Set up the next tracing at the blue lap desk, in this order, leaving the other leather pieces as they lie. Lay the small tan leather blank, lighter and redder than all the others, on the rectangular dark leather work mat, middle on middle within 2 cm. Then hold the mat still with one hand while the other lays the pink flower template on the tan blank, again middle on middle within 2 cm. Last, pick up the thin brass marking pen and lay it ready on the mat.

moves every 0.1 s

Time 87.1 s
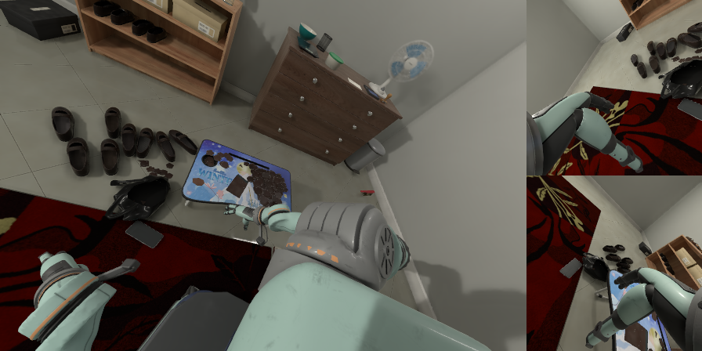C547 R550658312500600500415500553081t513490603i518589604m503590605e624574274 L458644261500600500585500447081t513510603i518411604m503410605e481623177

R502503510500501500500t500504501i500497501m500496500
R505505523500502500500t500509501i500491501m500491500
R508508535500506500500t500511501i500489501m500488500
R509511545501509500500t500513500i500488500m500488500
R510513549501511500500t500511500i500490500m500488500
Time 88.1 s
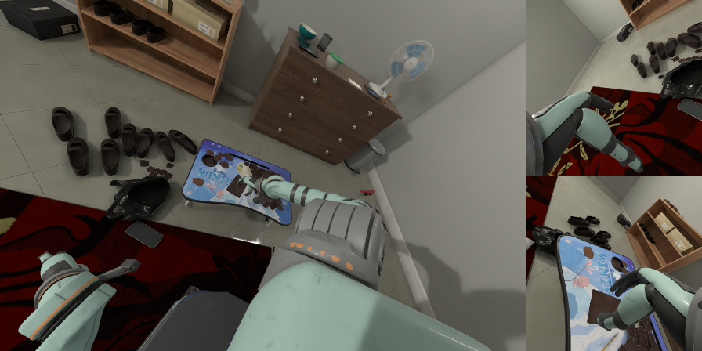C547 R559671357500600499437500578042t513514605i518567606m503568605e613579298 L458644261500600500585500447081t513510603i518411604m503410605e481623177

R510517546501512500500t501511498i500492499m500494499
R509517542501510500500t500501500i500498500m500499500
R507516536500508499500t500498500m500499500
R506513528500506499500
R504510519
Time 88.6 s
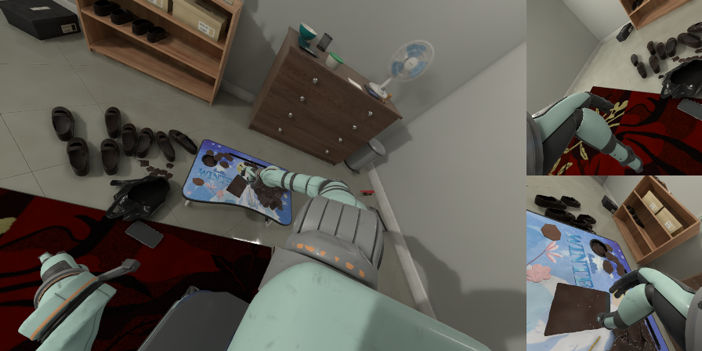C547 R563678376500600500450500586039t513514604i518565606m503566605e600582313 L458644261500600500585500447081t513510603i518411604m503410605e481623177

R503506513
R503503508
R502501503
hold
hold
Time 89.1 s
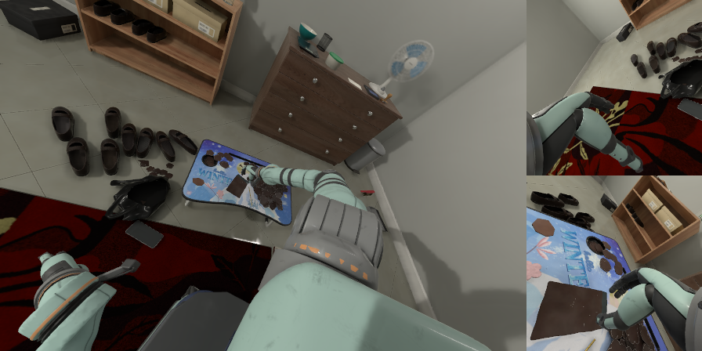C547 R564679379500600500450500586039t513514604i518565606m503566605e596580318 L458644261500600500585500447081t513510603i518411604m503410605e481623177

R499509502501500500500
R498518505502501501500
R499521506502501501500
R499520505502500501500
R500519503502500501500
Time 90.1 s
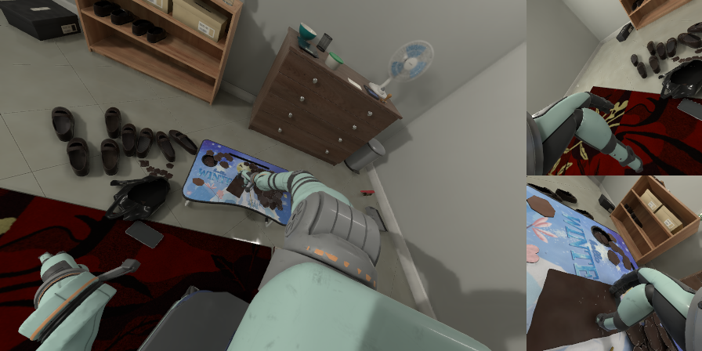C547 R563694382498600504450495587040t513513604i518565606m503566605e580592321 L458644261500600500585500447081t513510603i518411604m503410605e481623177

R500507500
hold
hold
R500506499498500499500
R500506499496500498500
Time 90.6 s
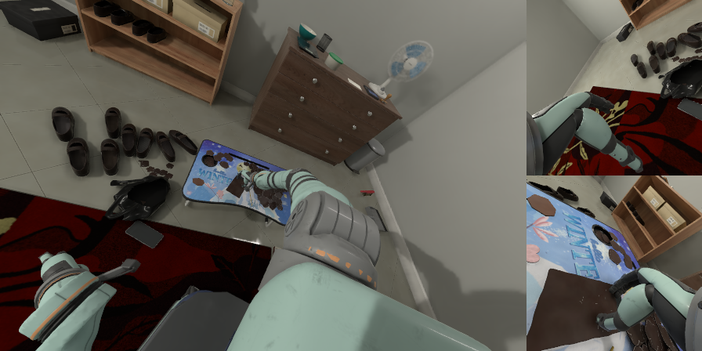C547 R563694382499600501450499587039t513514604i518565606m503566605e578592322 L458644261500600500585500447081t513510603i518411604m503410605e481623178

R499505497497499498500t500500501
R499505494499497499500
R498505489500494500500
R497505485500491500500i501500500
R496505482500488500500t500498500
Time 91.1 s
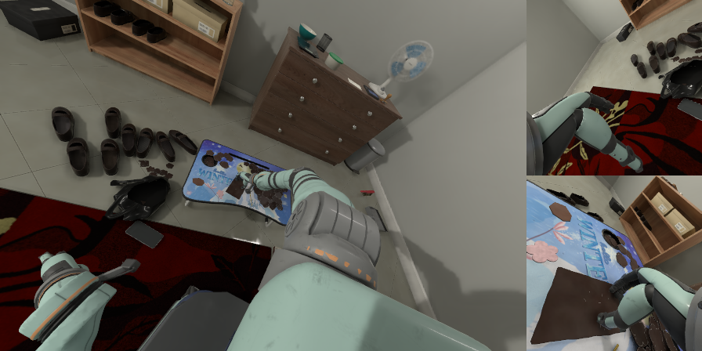C547 R561694378500600500441500581038t512515605i518566605m503566605e580590323 L458644261500600500585500447081t513510603i518411604m503410605e481623178

R496505481500487500500
R496505482499488500500t502496500
R497505483499489500500t502496500
R498505486500492500500t502496500i500499500
R498504489500496500500
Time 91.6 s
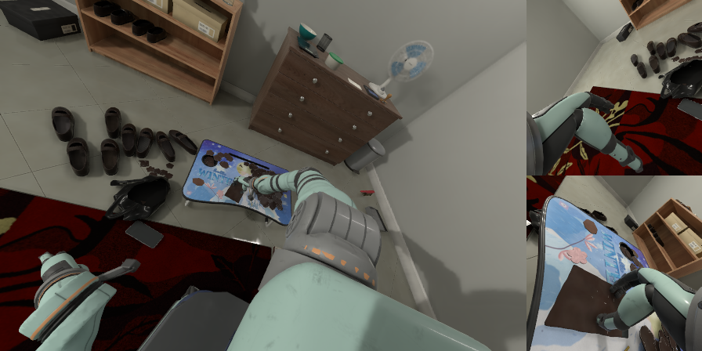C547 R560694370500600501428500569041t512513604i518567605m503566605e584588322 L458644261500600500585500447081t513510603i518411604m503410605e481623178

hold
R500504497499499500500
hold
hold
R501500501
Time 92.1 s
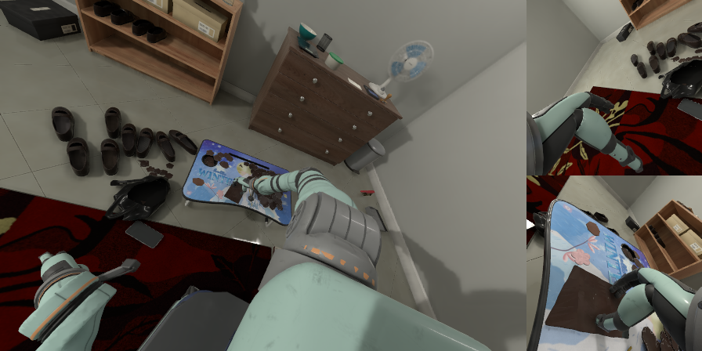C547 R560694369500600500427500568042t513512604i518566605m503566605e584588322 L458644261500600500585500447081t513510603i518411604m503410605e481623177

R501496504t501500500
R502494510t500501500
R504496514
R504503514
R503507511t499501500
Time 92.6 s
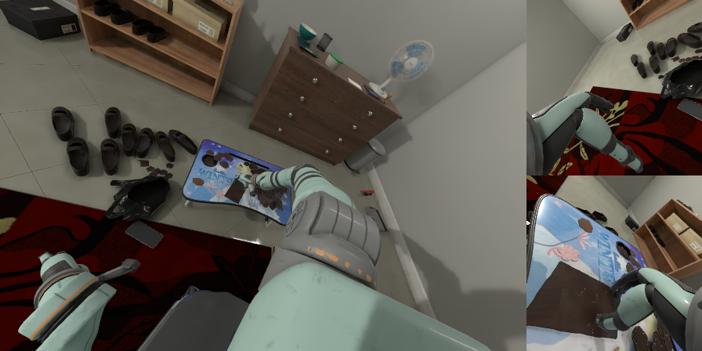C547 R561693375500600500427500568041t513512604i518565605m503566605e580587324 L458644261500600500585500447081t513510603i518411604m503410605e481623177

R501508507
R501507503
R501506498i500501500
R501506493
R500506487
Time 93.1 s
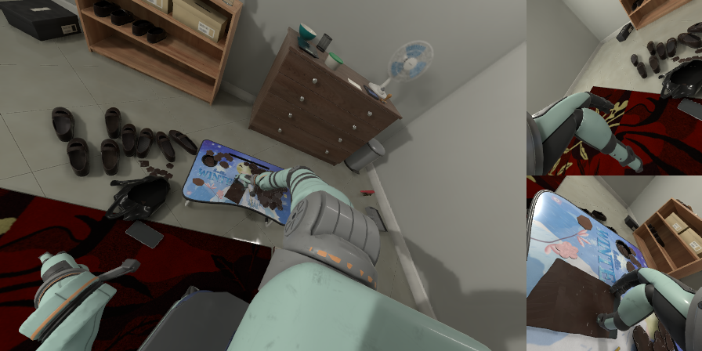C547 R561694375500600500427500568040t512514604i518566605m503566605e578590324 L458644261500600500585500447081t513510603i518411604m503410605e481623178

R500506483
R500506480t501499500
R499505478
R499505479m500500501
R499505481t502498501i500499501
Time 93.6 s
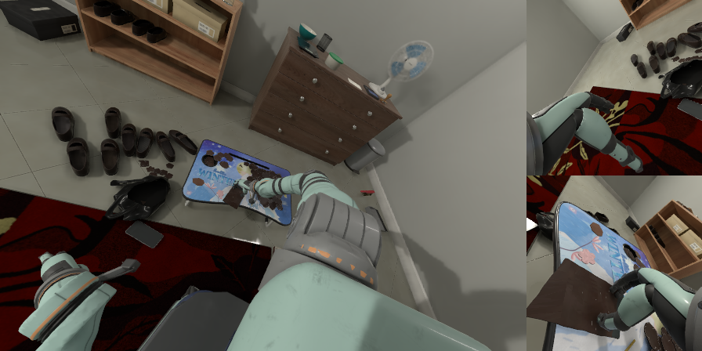C547 R561694365500600500427500569040t512514604i518566605m503566605e587587320 L458644261500600500585500447081t513510603i518411604m503410605e481623177

R500505485
R500505489
R500505492
hold
Rt501498500i501498500
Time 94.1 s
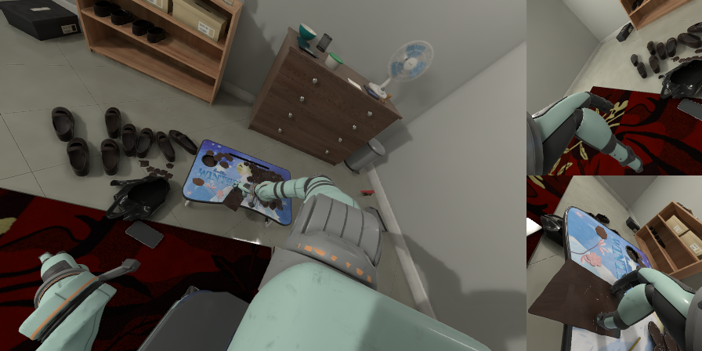C547 R561694362500600500427500569040t513513605i517567606m503566606e591587318 L458644261500600500585500447081t513510603i518411604m503410605e481623178

hold
L501501501t500498501i500502501m500503500
R500506495i501497499 L503502507501498498500t500492501i500508501m500508500
R500506491 L505502512502496495500t500489501i500511501m500512500
R500505490 L505502513502494492500t500488500i500512500m500512500e503497515
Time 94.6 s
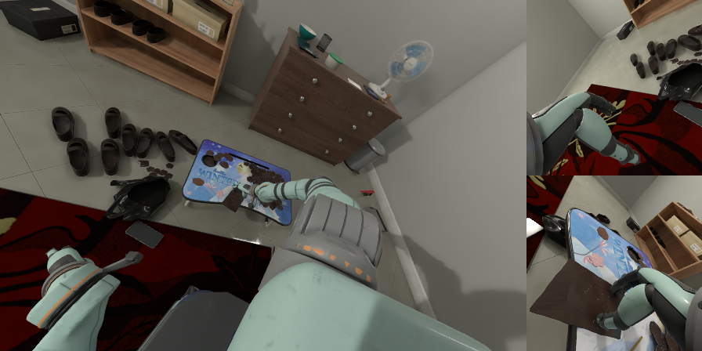C547 R561694360500600500427500569039t513513605i518564605m503565605e593587317 L459645265505600502587496451069t513502605i518420606m504419605e483623180

R501504491t501498500i500501500 L505503512503493490500t500488500i500511500m500512500e498497514
R501497493m501501500 L504502511503492490500t500488500i500511500m500512500e497497512
R500488495500499499500 L504502509503491489500t500487500i500512500m500512500e497497511
R498483495503494495500t500500499 L504502508504491489500t500495500i500502500m500501500e497497509
R497484492505489490500t499501500 L504503507504492489500t501485498i500508499m500504499e496497508
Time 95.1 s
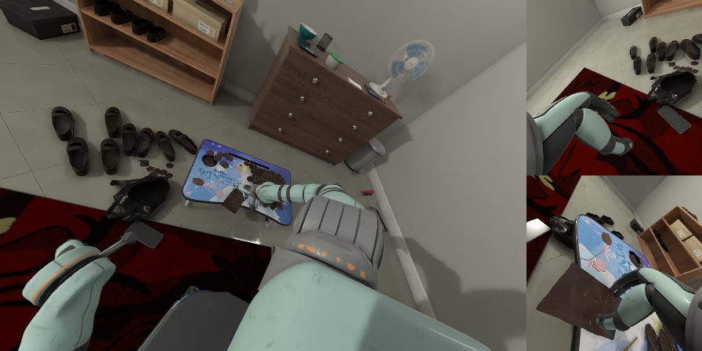C547 R560689356506600503423503564041t513512604i518565605m504566605e600585311 L462645271525596510591480464041t513487605i518433606m504433605e481621186

R498487493505488488500m499500500e520506472 L504503508503492489500t500498500i500503500m500504500e495497508
R499491493505488487500e513508475 L503503508503491489500t500494499i500506499m500504499e494497508
R499495492506487487500 L504503508504491489500t501484496i500513497m500509498e494497507
R498496491506487487500 L504503508504492489500t500499500i500502500m500501500e493497506
R498496490506488487500 L504504508503492489500t499505501i500497501e492497505
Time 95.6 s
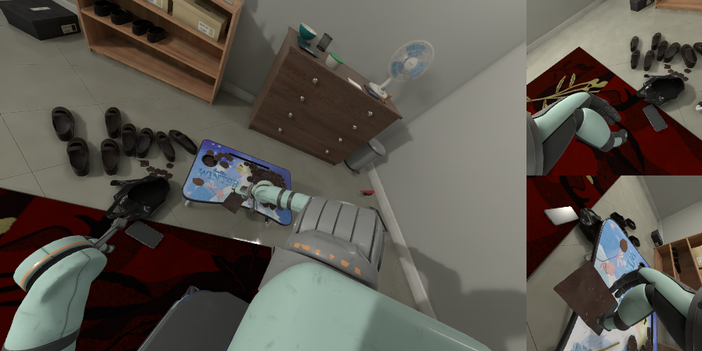C547 R560684352528594517413518545040t513513605i518565605m503566605e606589299 L465646276542588521590463477020t514475603i518444604m504440604e477620189

R498496490506488488500 L504504508503492489500t499511502e492497505
R498498490505487488500 L504504508504491489500e491498504
R498499489505487487500 L504504507504491489500e491498503
R498499489505488487500 L505504508503492489500e490497503
R498499488505488487500 L505504507503492489500e490497502
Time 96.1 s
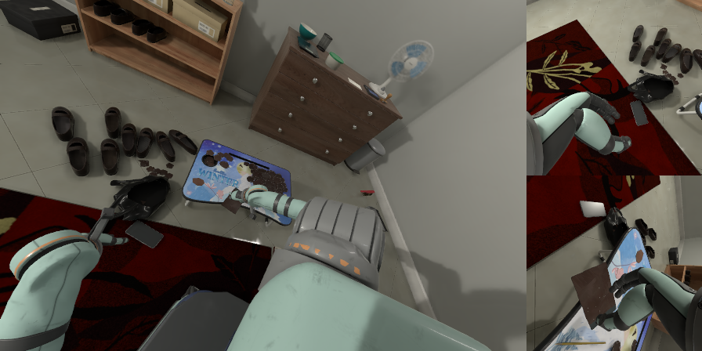C547 R559682347544583534411536526040t513513605i518565605m503566605e607592294 L468648281555577534583445489034t513484604i518438605m504438605e472619190

R498500488505488487500 L505504507504491489500e490497501
R498501488505488488500 L505504508504491489500e489497501
R499502488505487488500 L505504508503492489500e489497501
R499502488505487487500 L505504507503492489500e490498501
R499502489506488487500 L505504507504492489500e490497500
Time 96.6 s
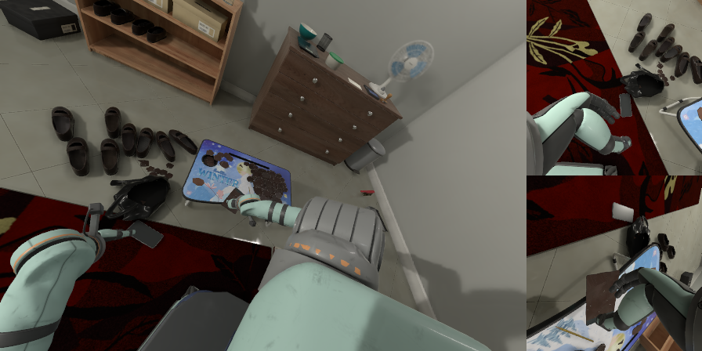C547 R559682341552567554418556510040t513513605i518565605m503566605e606595291 L471649286563562548571429498034t513484604i518438605m504437605e466617190

R499503488506488488500 L505505507504491489500e491497500
R499504488505488487500 L505505507503491489500e498499501
R499504488505488487500 L505504507503492489500
R499504489505488488500 L506504508504492489500
R499505489505487487500 L506505508504491489500
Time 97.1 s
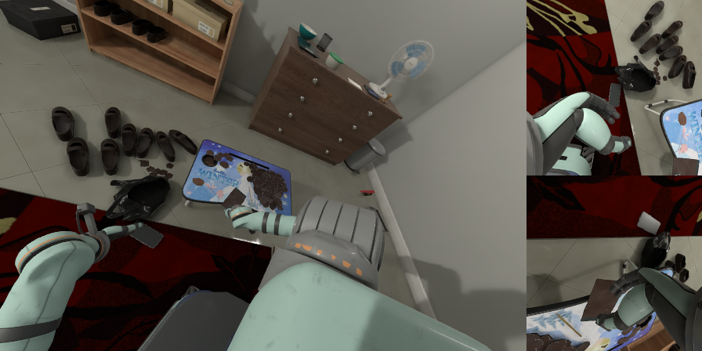C547 R558683336551548572432574498040t513513605i518565605m503566605e604598288 L474651291565544562554416503034t513484604i518438605m504437605e466617190

R500506489505487487500 L506505507503491489500
R500506489506488488500 L506505507503492489500
R500507489506488488500 L506504507504492489500
R500507490505488487500 L506505507504491489500
R501508491505488487500 L506505507503491489500e502500500
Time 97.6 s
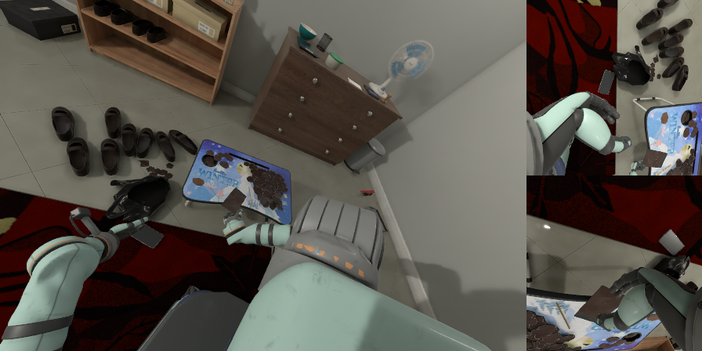C547 R558686331541528587454588493040t513513605i518565605m503566605e601602286 L477652296561526574534406505034t513484604i518438605m504437605e472619191

R500509491505488487500 L506505508503491489500e496499500
R500510492505488487500 L506505508503492489500e499500501
R501511493505487488500 L507505507503492489500e500500500
R501511495505487488500 L507504507504491490500e499500500
R501511496505488487500 L507505507504491490500e502499501
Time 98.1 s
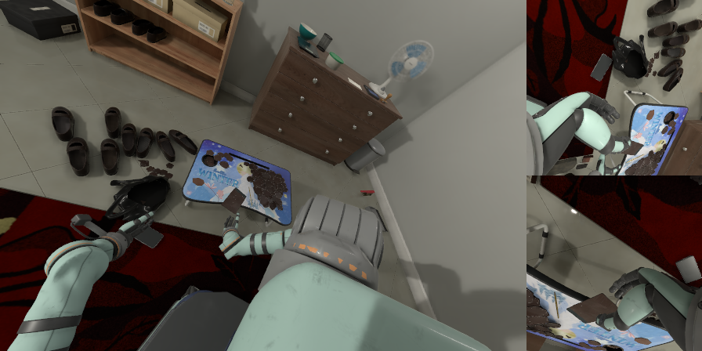C547 R557690328523511597478597494040t513513605i518565605m503566605e596607285 L481654301552510585514401503034t513484604i518438605m504437605e471618191

R501512498505488487500 L508506509503492489500e503499504
R502512500505488488500 L510506512503492489500e501497508
R502513506505489489500 L513507516502495493500e498495514
R501513510504490490500 L513507518501498497500e496491519
R501510511502494494500 L510507515e497492517
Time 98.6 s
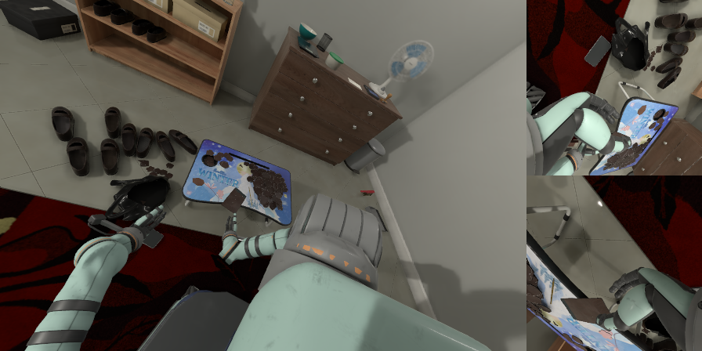C547 R557696331504500600500600500040t513513605i518565605m503566605e589611287 L486657309544500590500400500034t513484604i518438605m504437605e472616197

R501505510 L507504510e498493512
R501502506 L504503505e498496506
hold
hold
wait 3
R500502499
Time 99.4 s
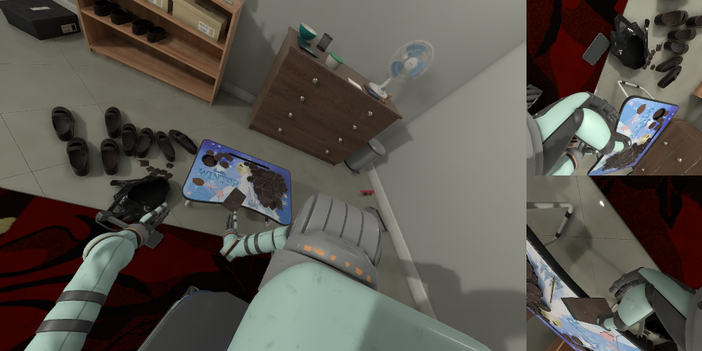C547 R558697333503499600500600500040t513513605i518565605m503566605e588611288 L488658311544500590500400500034t513484604i518438605m504437605e471614201

hold
L500501500
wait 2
R500501505t500505500i500495500m500495500
R500500510
R501500513t500505500m500495500
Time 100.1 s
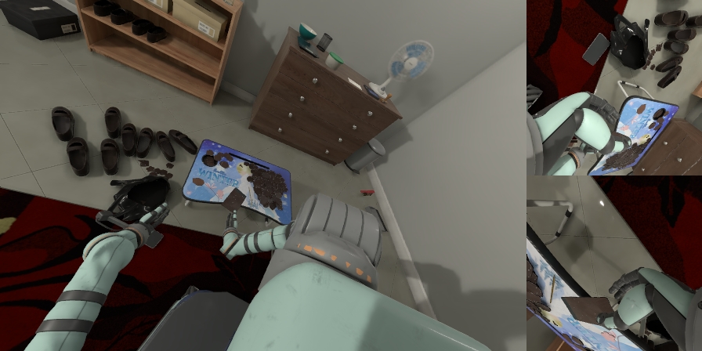C547 R558697335503499600500600501034t513516605i518562605m503563605e587611289 L488658311544500590500400500034t513484604i518438605m504437605e471614201

R501501513t500505500i500496500m500495500
R500501511t500504500i500496500m500495500
R500501509t500504500i500496500m500495500
Rt500505500i500496500m500495500
Rt500505500i500496500m500495500
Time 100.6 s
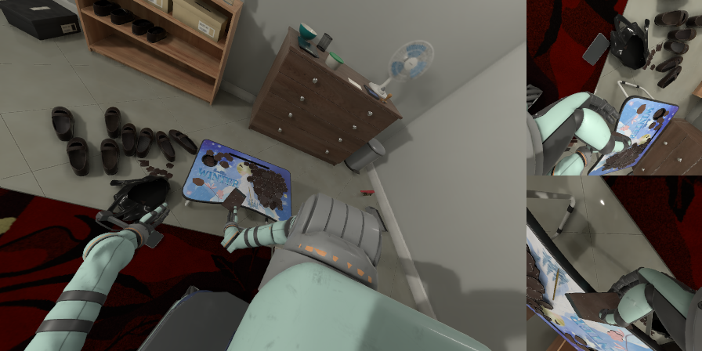C547 R558697341503499600500600501022t513521605i518556605m503556605e586610292 L488658311544500590500400500034t513484604i518438605m504437605e471614201

Rt500505500i500496500m500495500
Rt500505500i500496500m500495500
Rt500505500i500496500m500495500
Rt500505500i500496500m500495500
Rt500505500i500495500m500495500
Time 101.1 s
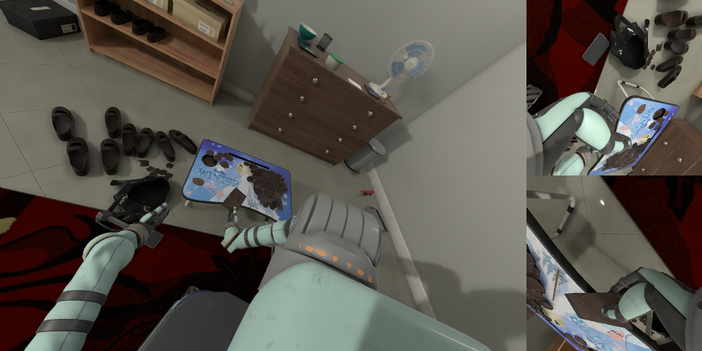C547 R558697340503500600500600500009t513529605i518551605m503549605e586610292 L488658311544500590500400500034t513484604i518438605m504437605e471614201

Rt500505500i500495500m500495500
Rt500505500i500495500m500495500
Rt500505500i500495500m500496500
Rt500502499i499497500m500499499
Rt500509497i499495498m501497498
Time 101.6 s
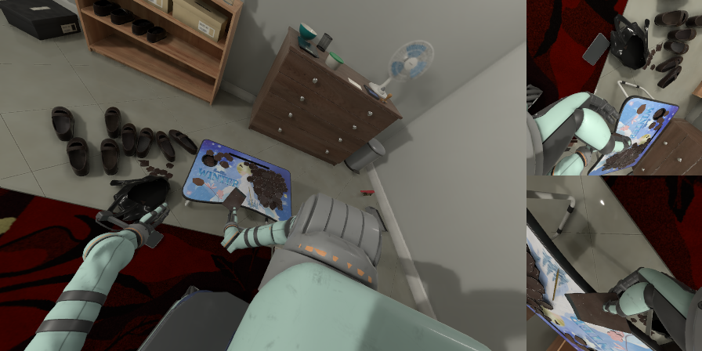C547 R558697340503500600500600500000t513533605i518545606m503544606e586610292 L488658311544500590500400500034t513484604i518438605m504437605e471614201

Rt501517492i499491495m501495496
Rt503527486i499485491m501491495
Rt504530482i498482489m501489494
Rt504529483i498481490
hold
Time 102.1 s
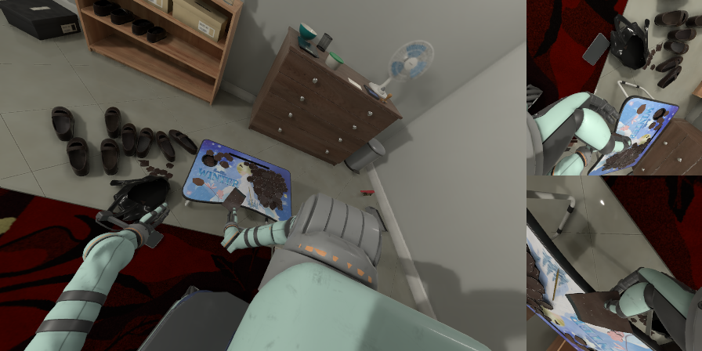C547 R558697340503500600500600500000t513536604i518544605m501543605e586610292 L488658311544500590500400500034t513484604i518438605m504437605e471614201

hold
Ri498480489
R500500500
R500499500
R500497500
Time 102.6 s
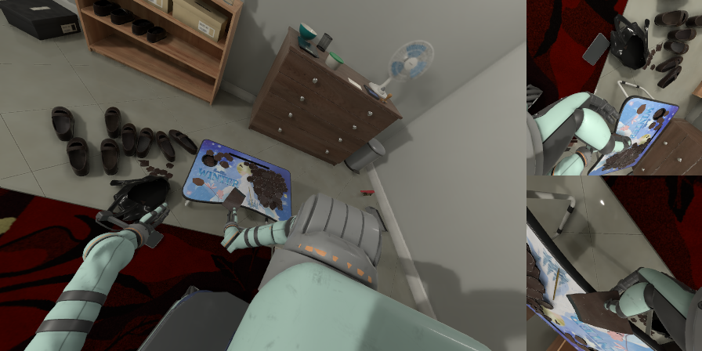C547 R558697340503500600500600500000t513536604i517544605m501543605e586610292 L488658311544500590500400500034t513484604i518438605m504437605e471614201

R500495500
R500495500
R500497500
hold
hold
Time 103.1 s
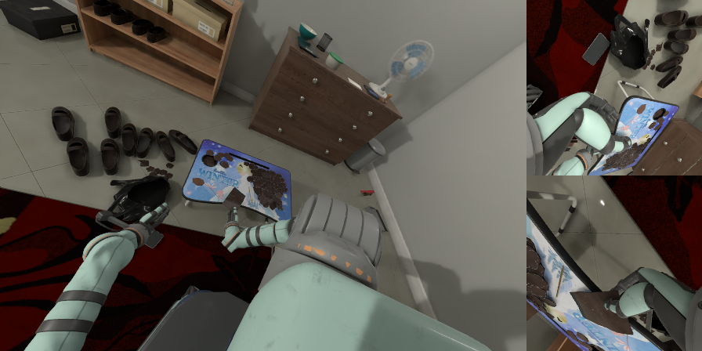C547 R558694340503500600500600500000t513536604i517544605m501543605e588609292 L488658311544500590500400500034t513484604i518438605m504437605e471614201

R500496500500500498500t502526486i499482491
R500492500500500497500t501522488i499484492m503492495
R501489500500500496500t501520490i499486493m503493496
R500488500500500495500t501518492i499487494
R500489500500500496500t500517493i498488495m500493497
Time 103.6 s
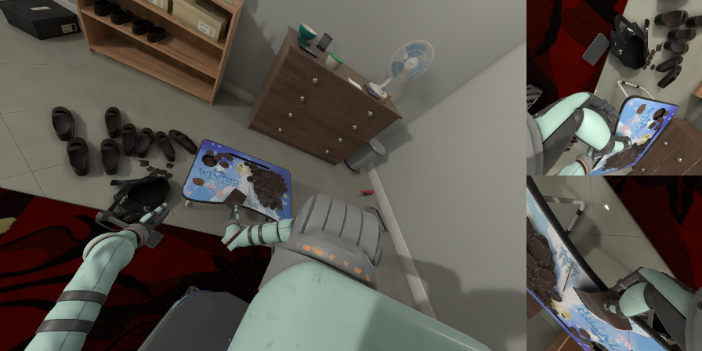C547 R558690341503500600506600500000t513536604i519544605m505544605e591607293 L488658311544500590500400500034t513484604i518438605m504437605e471614201

R501491500501500497500t500516493i498490495m499493497
R500495499m500494497
Rt501515493
R500500500500500500500i499490496
Rt500515494i498491496m500494497
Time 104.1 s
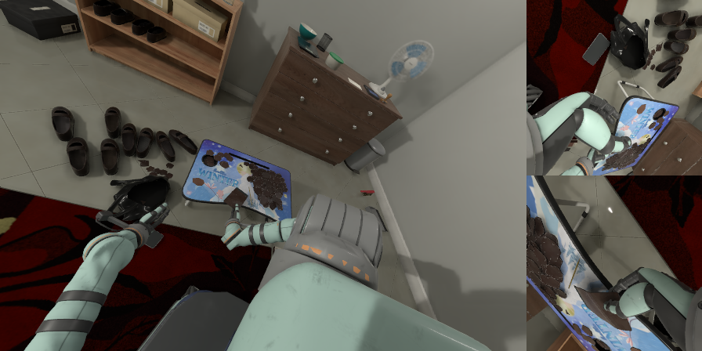C547 R558687341503500600509600500000t513535604i518544604m504543605e593606293 L488658311544500590500400500034t513484604i518438605m504437605e471614201

hold
hold
R498497499
R496492499500498500500 L500501500500500499500e494498500
R493488499501494501500 L500501500501500497500e491497501
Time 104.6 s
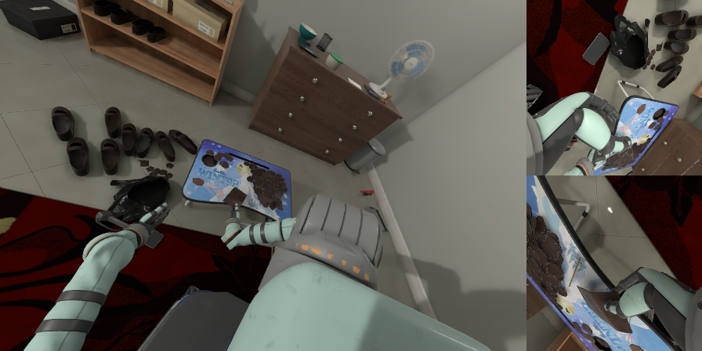C547 R557685340502500600509600500000t513535604i516544605m504543605e594605293 L488658311544500590499400500034t513484604i518438605m504437605e470614201

R491485499502489501500 L500501499501500497500e491497500
R490485499502486501500 L499501499500500496500e492498500
R489486498502484502500 L499501500500500495500e493498501
R488486497502482502500 L500502500501500495500e493498501
R488487496503482502500 L500501500501499496500
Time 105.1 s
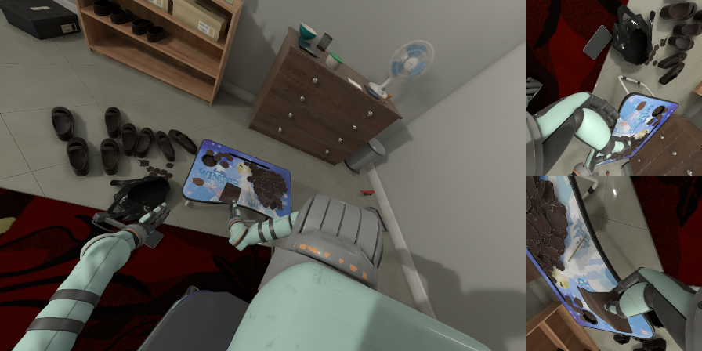C547 R550676339476497597506600505000t513535604i516544605m504543605e599597300 L488658311543495590491400499034t513484604i518438605m504437605e467613202

R488488495503483502500 L500501500501500496500e494497501
R487488495502483502500 L500501500501500496500e492496502
R487488495502482502500 Le493497501
R487489495502482502500 L500501500500500499500
R486490494502482502500
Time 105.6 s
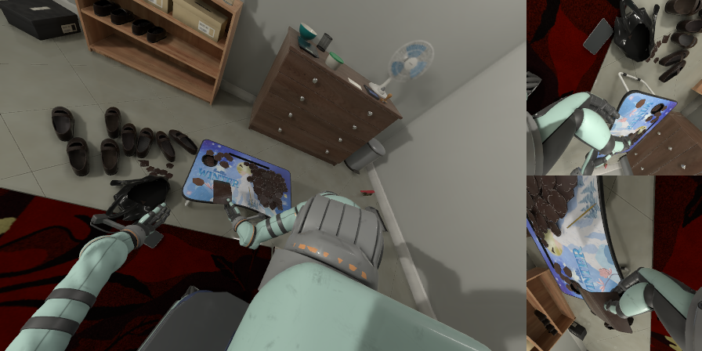C547 R542670336446492583500600509000t513535604i516544605m504543605e600590307 L488658311543492590486401498034t513484604i518438605m504437605e465612202

R486490494503483502500
R486491494503483502500t500514494e495486517
R486492493502482502500
R486492492502482502500
R486492492502483502500
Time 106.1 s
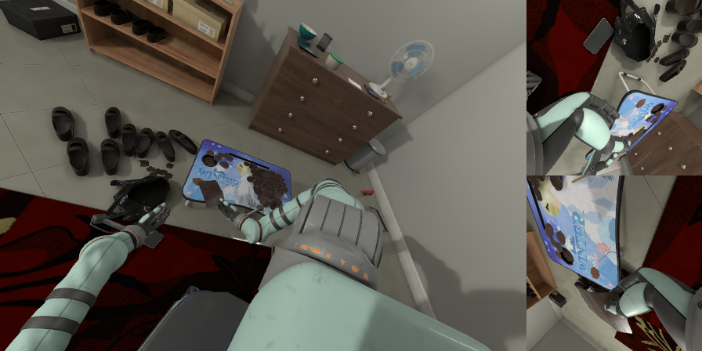C547 R533664332422487561492599512000t512535604i516544605m504543605e597584314 L488658311543493590486401498034t513484604i518438605m504437605e465612202

R485492491502483502500
R485493491502482502500
R486494490502482502500
R486494490502483502500
R486495489502483502500
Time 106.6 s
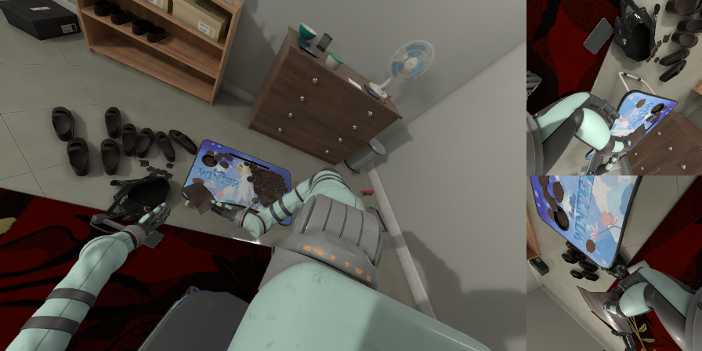C547 R524660326407482532485598512000t512535604i516544605m504543605e593580320 L488658311543493590486401498034t513484604i518438605m504437605e465612202

R486496488502483502500
R487497486502484501500
R487497484502487501500
R488498484501493501500
R490499485
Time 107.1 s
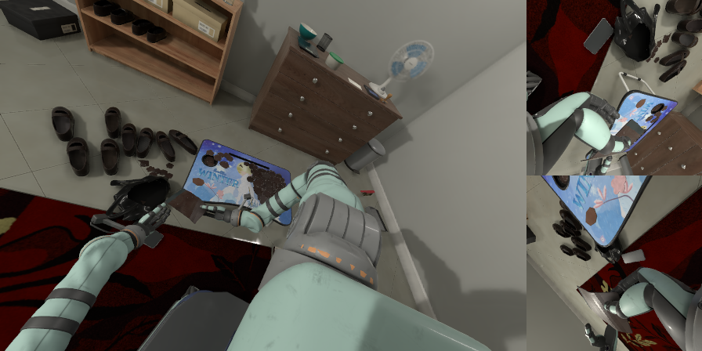C547 R517658317402479508480597510000t512535604i516544605m504543605e589579324 L488658311543493590486401498034t513484604i518438605m504437605e465612202

R492500486500499500500
R494501488
R495501490
R497501493
R499501496
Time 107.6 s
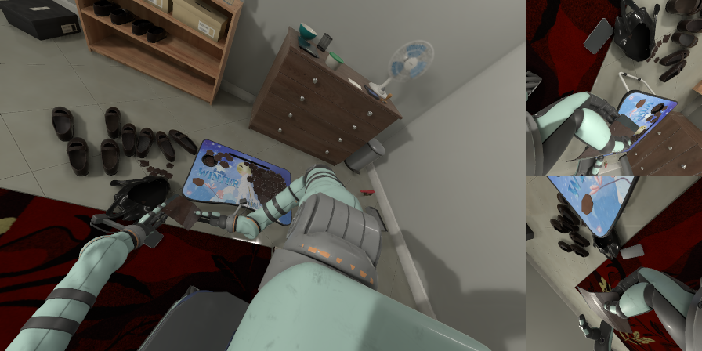C547 R513658312402479507480597510000t512535604i516544605m504543605e589582322 L488658311543493590486401498034t513484604i518438605m504437605e465612202

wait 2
R500500500
Lt500497500i500503500m500502500
L500502501t500495500i500505500m500504500
L501502502i500505500m500504500
L501503502t500496500i500505500m500504500e496496504
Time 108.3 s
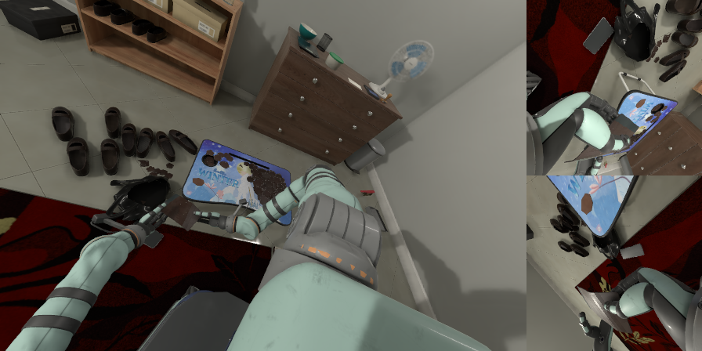C547 R513658311402479507480597510000t512535604i516544605m504543605e589582322 L488658311543492590486401498027t513480604i518442605m504441605e465611203

L501503502t500496500i500505500m500504500e495496505
Li500505500m500504500e496497503
Lt500496500i500506500m500504500
Lt500496500i500506500m500504500
Lt500496500i500506500m500504500
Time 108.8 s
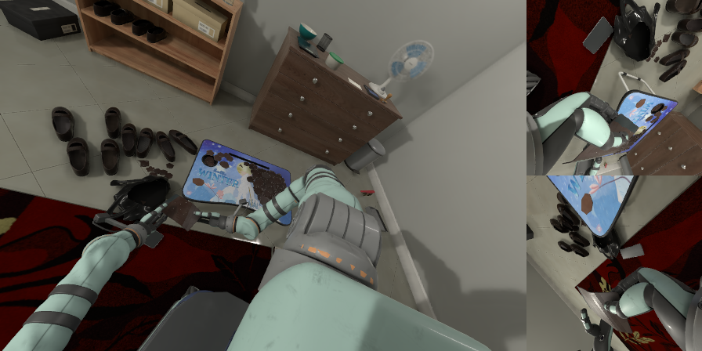C547 R513658311402479507480597510000t512535604i516544605m504543605e589582322 L488658312543492590486401498015t513475604i518449606m504446605e464610204

Lt500496500i500506500m500504500
Lt500496500i500506500m500504500
Lt500496500i500506499m500505500
Lt500496500i500504499m500505500
Lt500496500m500505500
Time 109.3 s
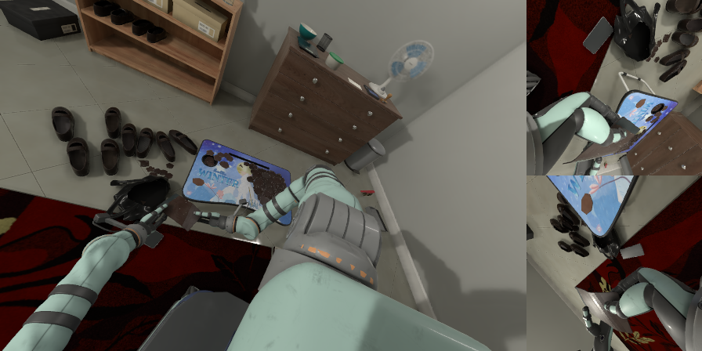C547 R513658311402479507480597510000t512535604i516544605m504543605e589582322 L488658312543493590486401498002t513470604i518457605m504453605e464610204

Lm500505500
Lt500499500m499500500
Lt500493498i499505498m500501499
Lt501487495i499509496m500502498
Lt502483493i499512495m501504498
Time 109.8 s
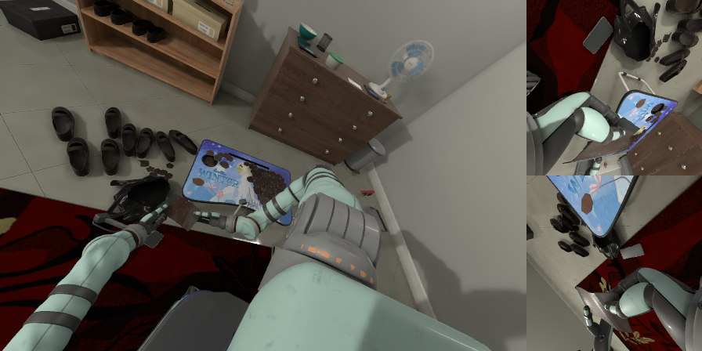C547 R513658311402479507480597510000t512535604i516544605m504543605e589582322 L488658312543493590486401498000t513467604i517458605m503455605e464610204

Lm500504498
Li498512495m500505498
Rt500510496i500494498m500496498 L500501500500500499500
Rt500504499i500498499m500498499 L500501500500500497500t502484493
Rt500499500i500501500m500501500 L500502500500500495500t502483493i495509496e497498502
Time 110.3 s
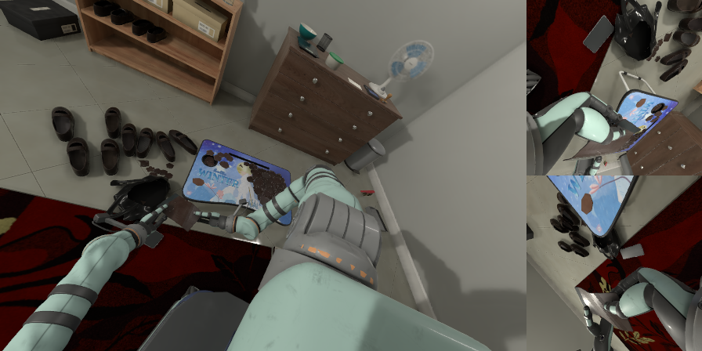C547 R513658311402479507480597510000t512534604i516544605m503544605e589582322 L488658312542492590484401499000t513468604i521461604m503456605e465610204

Rt500499500i500501500m500501500 L500502500500500493500e496497504
Rt500498500i500502500m500502500 L500501500500500490500
Rt500498500i500503500m500502500 L500501500499500488500e501497505
Rt500495500i500506500m500507500 L500502500499500488500
Rt500489500i500512501m500513500 L500502500500500491500e499497505
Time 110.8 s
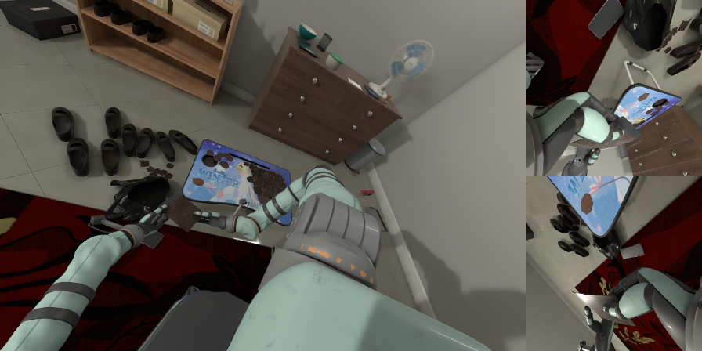C547 R513658311402479507480597510004t512531604i516548605m503547605e589582322 L488658312540485590466406500000t512467604i517459605m503456605e466609207

Rt501487500i501513501m500513500 L500502500500500494500t504484494i499512495
hold
hold
Rm500502500
Rt500499500
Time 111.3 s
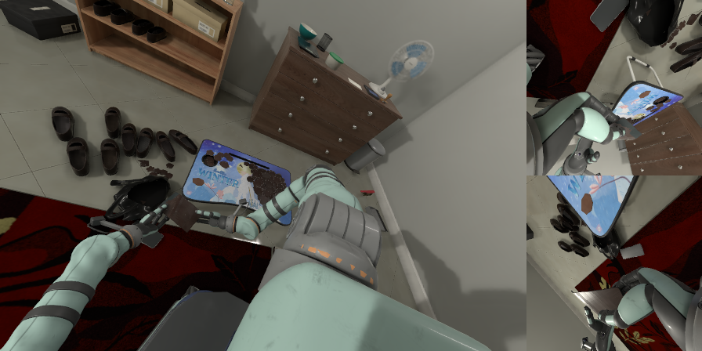C547 R513658311402479507480597510029t513518604i517561606m503560605e589582322 L488658312539483590461408500000t512467604i518460605m503456605e466609208

R502501499 L500501500500500499500
R508500500 L500501500499500498500
R515499500 L500501500498500496500
R521499500 L500501500497500493500e494494506
R526499500 L500501500495500490500
